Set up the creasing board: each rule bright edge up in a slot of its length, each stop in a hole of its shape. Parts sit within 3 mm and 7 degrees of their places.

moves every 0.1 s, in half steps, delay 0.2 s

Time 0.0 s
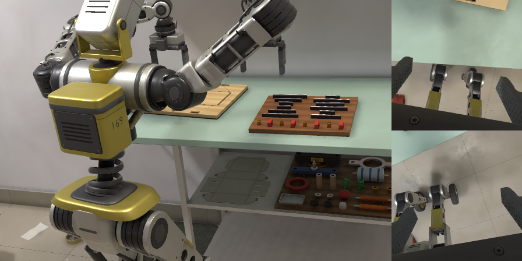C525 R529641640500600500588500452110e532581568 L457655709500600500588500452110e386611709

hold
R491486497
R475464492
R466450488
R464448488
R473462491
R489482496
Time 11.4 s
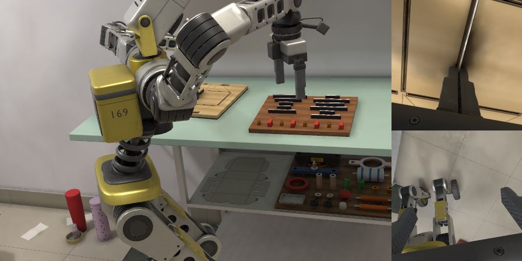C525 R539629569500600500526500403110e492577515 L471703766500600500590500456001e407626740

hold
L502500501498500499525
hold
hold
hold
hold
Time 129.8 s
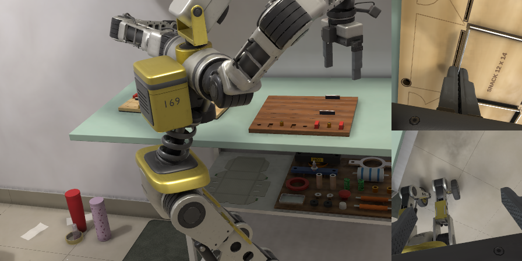C525 R575629590500600500536500407110e533577531 L451695801500600500456500410001e418620740

L502510501
hold
hold
L500506500
L500514500
L501518498
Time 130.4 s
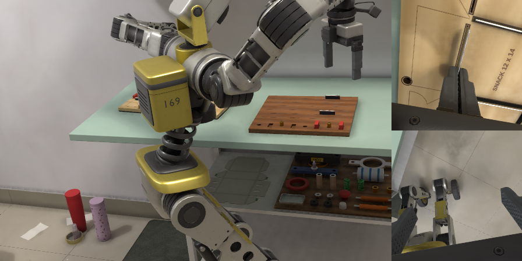C525 R575629590500600500536500407110e533577531 L451697801500600500456500410001e418621740

L501518498
L498520499
L497518501
L502516501
L502510501
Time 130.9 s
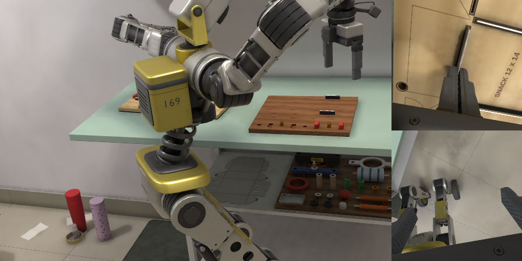C525 R575629590500600500536500407110e533577531 L451701801500600500456500410001e419621741

hold
hold
hold
L500500500
hold
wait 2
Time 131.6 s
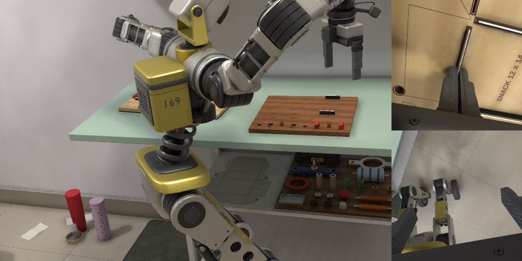C525 R575629590500600500536500407110e533577531 L451703801500600500456500410001e420621742

L500502500500500500525
hold
hold
hold
L500496500
L500490500
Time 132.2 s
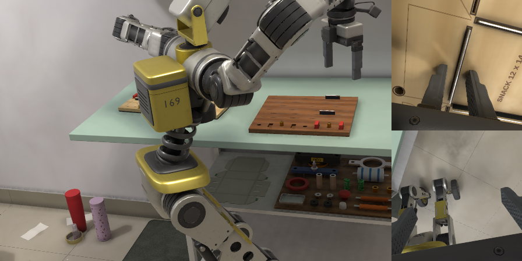C525 R575629590500600500536500407110e533577531 L451703801500600500456500410026e420621742

L505480497
L514468490
L527462477
L550464460
L572472444500498500500
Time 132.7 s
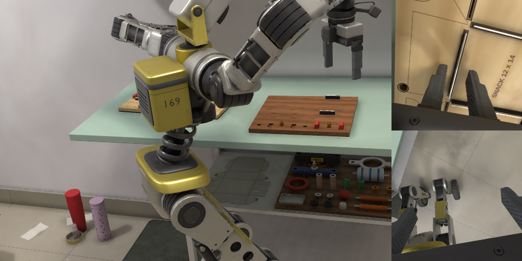C525 R575629590500600500536500407110e533577531 L454697799500600500456500410026e418620740

L586482432
L593488426498498499500
L595494425498498499500
L598498423
L598500423500498500500
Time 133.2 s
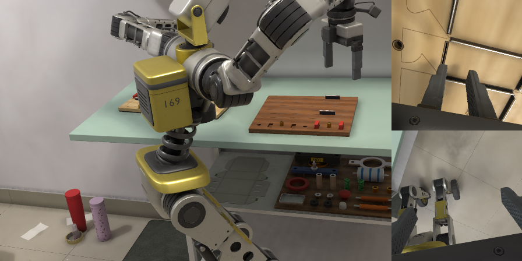C525 R575629590500600500536500407110e533577531 L477692781500600500458500409026e419619741

L596500423501496498500
L596500423
L596502423498498499500
L597502425498498499500
L597500425
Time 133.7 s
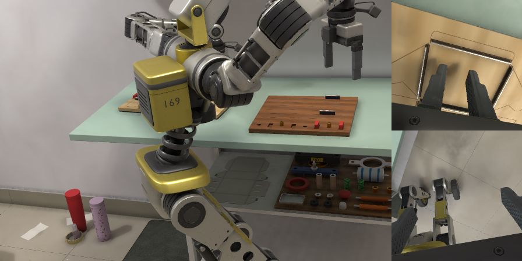C525 R575629590500600500536500407110e533577531 L503692760500600500460500409026e433624749

L598500423500496500500
L596500423e604530523
L595500425
L597498425500498500500
L598500423
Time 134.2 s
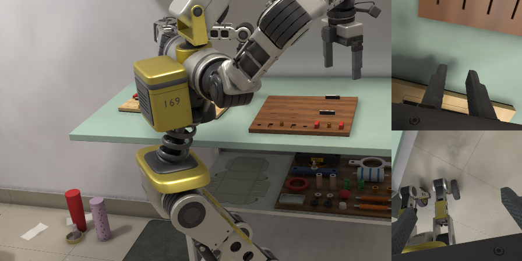C525 R575629590500600500536500407110e533577531 L529692740500600500462500408026e459632756

L598500423499498497500
L596500423499498497500
L596500423500498500500e613510465
L596500423500498500500
L596502423
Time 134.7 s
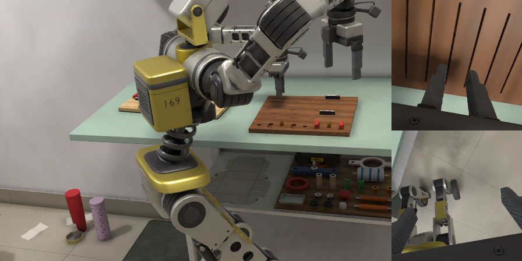C525 R575629590500600500536500407110e534577531 L555692719500600500464500407026e491638751

L595506425501498498500
L592510428501498498500
L578516438
L560520453498498499500
L540520469
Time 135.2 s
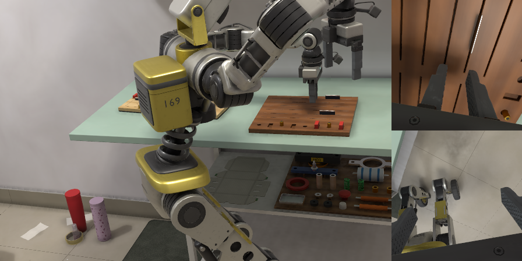C525 R575629590500600500536500407110e533577531 L580694700500600500465500406026e516640734

L523516482
L509508492501500498500
hold
hold
hold
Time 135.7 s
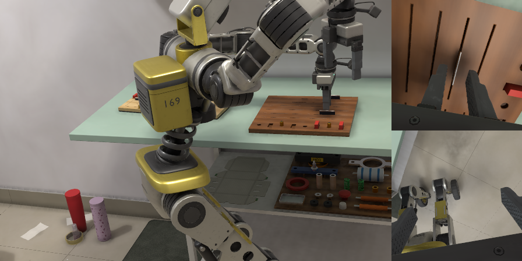C525 R575629590500600500536500407110e534577531 L585697695500600500466500406026e521642728

L502508501
L502516501
L500522500
L500522500
L500516500
L500508500500500500474
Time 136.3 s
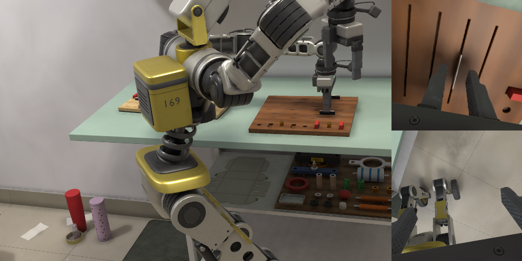C525 R575629590500600500536500407110e533577531 L586701695500600500466500406026e521644727

hold
L500502500
hold
L500500500
L500492500e501490503
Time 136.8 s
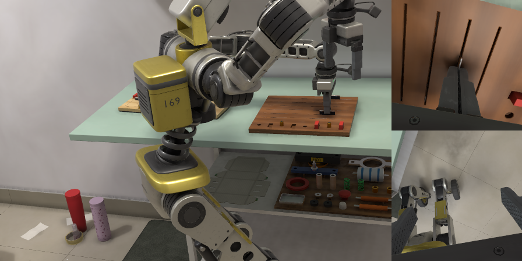C525 R575629590500600500536500407110e533577531 L586702695500600500466500406001e521644727

L499482502e500482506
L500474500e501484504
L497472501
L491472508
L478474520
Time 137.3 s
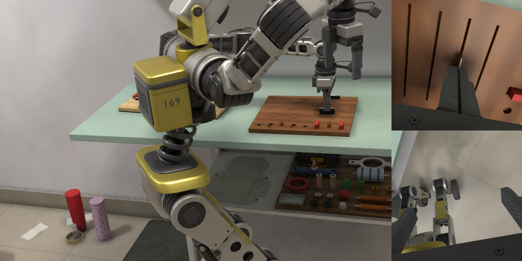C525 R575629590500600500536500407110e533577531 L585698695500600500466500406001e521641728

L457478538500502500500
L437484555
L419490570500502500500
L409494577499502502500
L405498580499504502500
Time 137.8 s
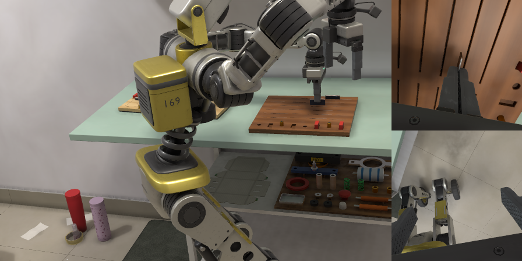C525 R575629590500600500536500407110e534577531 L575692705501600500465500406001e508640741

L405500582e393488554
L405500582e387484546
L405500580500502500500e387480535
L405500580499504502500
L405500582
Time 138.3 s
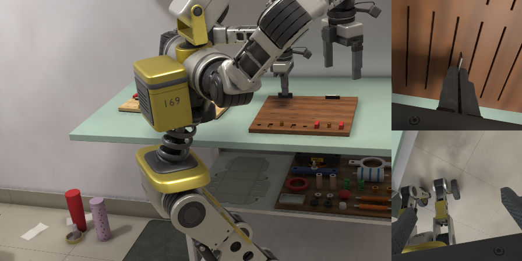C525 R575629590500600500536500407110e534577531 L549692726501600500463500407001e479636755

L405500582502502501500
L405500582502502501500
L405500582499502502500
L405500582499502502500
L405500582500504500500
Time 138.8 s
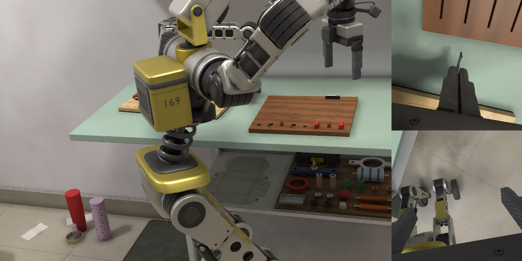C525 R575629590500600500536500407110e534577531 L523692748500600500461500408001e449630755

L405500580
L405500582
L407500582502502501500e442484472
L407502582502504501500
L408506579
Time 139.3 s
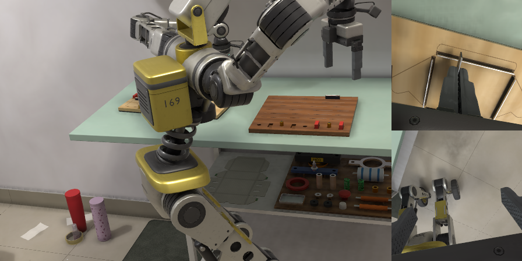C525 R575629590500600500536500407110e534577531 L497692770500600500459500409001e428622747

L417508569499502502500
L435510556
L456510538500502500500
L473510523
L488512511
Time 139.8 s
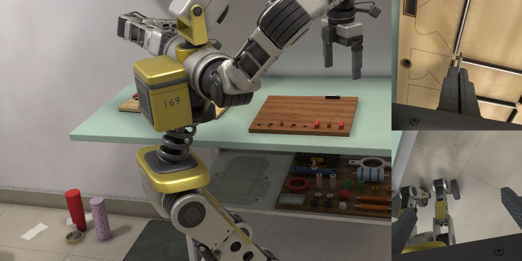C525 R575629590500600500536500407110e534577531 L476694788500600499457500410001e422620743

L497514503
hold
hold
L500500500
hold
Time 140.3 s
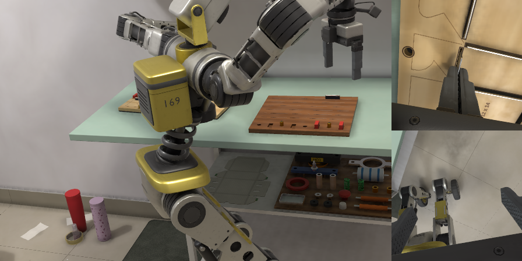C525 R575629590500600500536500407110e534577531 L474696790500600500456500410001e423620744

L500502500
L503506499
L503512499
L500518500
L498520499
L500518500
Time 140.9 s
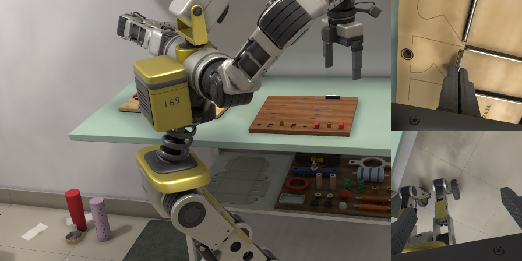C525 R575629590500600500536500407110e534577531 L474699790500600500456500410001e423620744

L500518500
L502516501
L502510501
L502504501
hold
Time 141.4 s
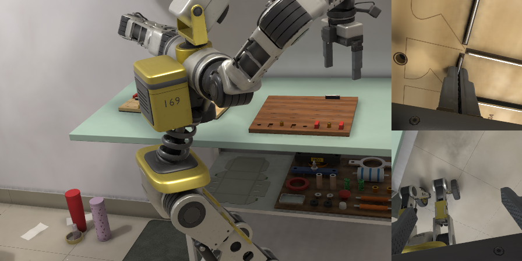C525 R575629590500600500536500407110e534577531 L474703790500600500456500410001e424621745

hold
L500500500
hold
hold
hold
L500500500500500500525
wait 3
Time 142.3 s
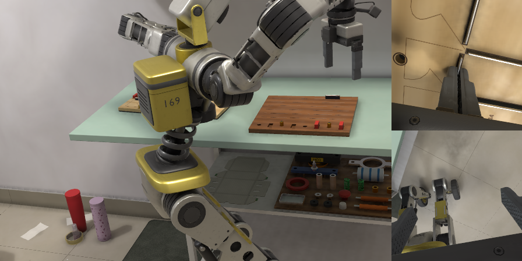C525 R575629590500600500536500407110e534577531 L474703790500600500456500410026e424621745

L500498500
L502490501
L505480497
L515468492
L530464485
L555466474500498500500
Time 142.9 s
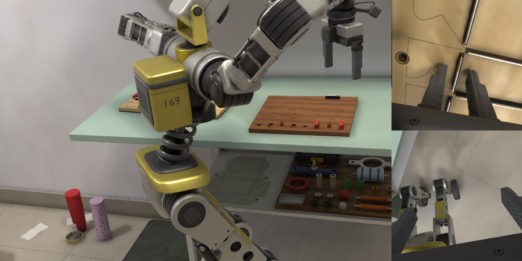C525 R575629590500600500536500407110e534577531 L474700789500600500456500410026e424620744

L579474461
L594480452500498500500
L602488448
L605494447500498500500
L605498447500496500500
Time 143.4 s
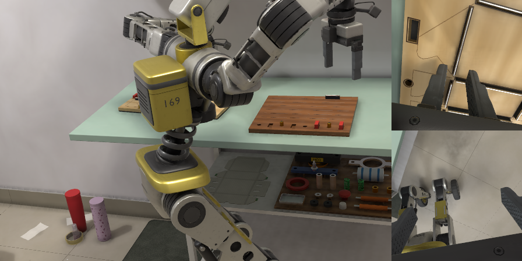C525 R575629590500600500536500407110e534577531 L493692780500600500458500409026e432623749

L605500447
L605500447500498500500
L605500447500498500500
L605500447501496498500
L607500447e595516505
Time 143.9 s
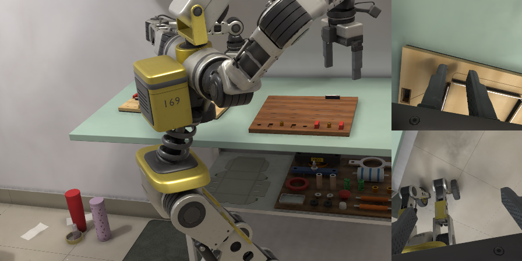C525 R575629590500600500536500407110e534577531 L522692766499600500460500408026e453631756

L604500449500498500500
L604500449500498500500
L605502447
L605500447500498500500
L605500447500496500500
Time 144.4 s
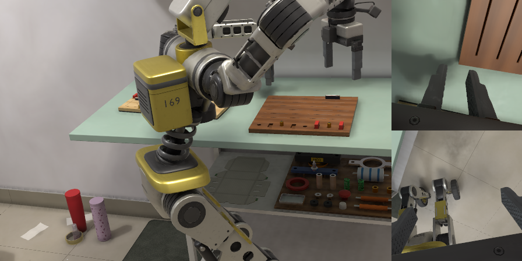C525 R575629590500600500536500407110e534577531 L550692752500600500462500407026e481636754

L605500447
L605502447501498498500
L605506447501498498500
L600510449501498498500
L586514457501498498500
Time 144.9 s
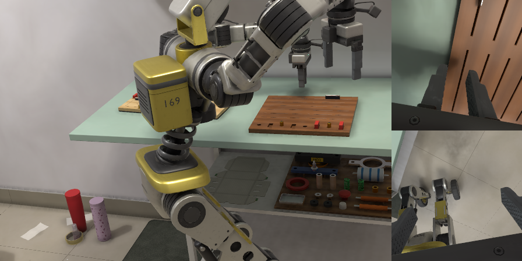C525 R575629590500600500536500407110e533577531 L578692737499600500465500406026e509638740

L566518467
L545520479
L525516489
L510508497500498500500
hold
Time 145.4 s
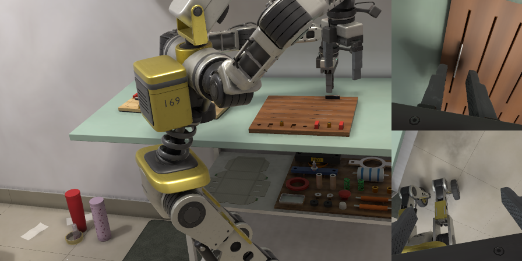C525 R575629590500600500536500407110e533577531 L597696728500600500466500406026e525638724

hold
L502508501
L501518503
L500522500
L500520500
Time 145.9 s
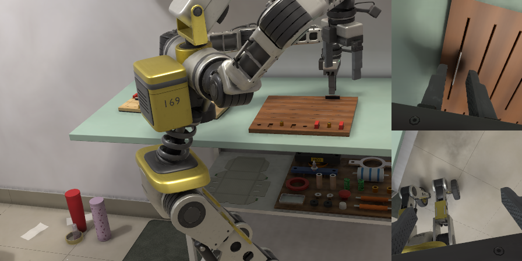C525 R575629590500600500536500407110e534577531 L597698728500600500466500406026e526639722

L500514500
L499510502501500498474
hold
hold
L500500500
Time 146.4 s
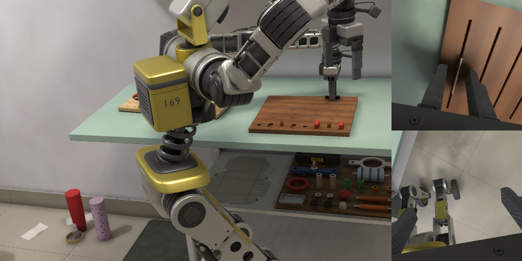C525 R575629590500600500536500407110e534577531 L597702728500600500466500406009e525641722

L500498500
L500492500
L500482500
L500474500
L499470502e499480508
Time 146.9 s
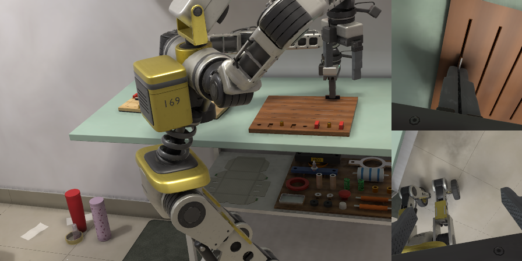C525 R575629590500600500536500407110e534577531 L597701728500600500467500406001e525640723

L487472506
L472476514
L446480528500502500500
L421482539
L398490552499502502500
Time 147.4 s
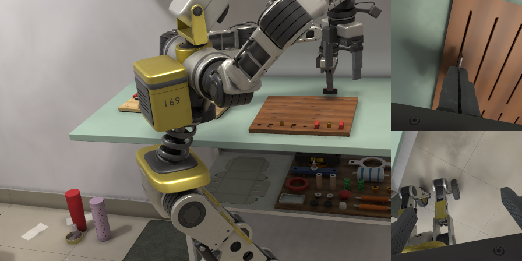C525 R575629590500600500536500407110e534577531 L593694730501600500466501406001e519637732

L386494556497502501500
L381498559497502501500e381494570
L378500560499504502500e381486557
L380502561
L380502561
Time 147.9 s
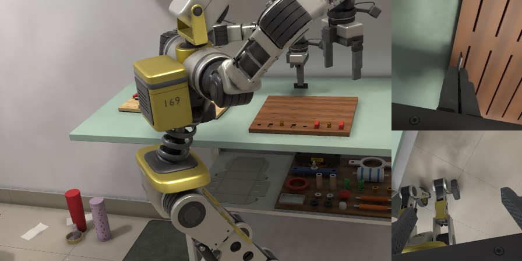C525 R575629590500600500536500407110e534577531 L565692744501600500464500407001e489636752

L380500561500502500500
L381500559
L381500559499502502500
L380500561499504502500
L382500561
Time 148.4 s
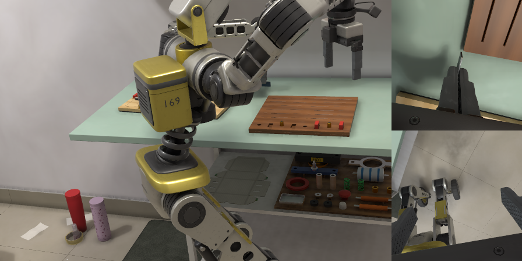C525 R575629590500600500536500407110e534577531 L532692760501600501462501407001e457632756

L383500559
L381500559499502502500
L381500559
L380500561500502500500
L380500561500502500500e438476464
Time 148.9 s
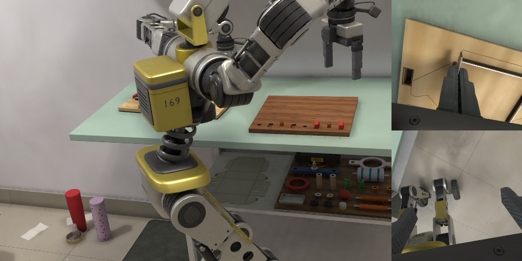C525 R575629590500600500536500407110e534577531 L500692776500600500460500408001e432623749

L383500559500502500500e450486468
L383500559500502500500
L383500559500502500500
L381500559499504502500
L381502559
